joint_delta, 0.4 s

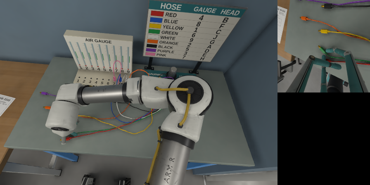R joints 113 22 -108 116 -90 51 20, 411 129 25, 11 38 -92, -26 -88 -39, 43, tips 0 53 154, 13 8 199, -13 8 199. Torso joints 261. Base. Camera 236 -191 692, 54 -1 -84, 7 -100 6

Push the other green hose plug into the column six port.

R494503493492494498498501t500500500i500500501m500499500 B500500500
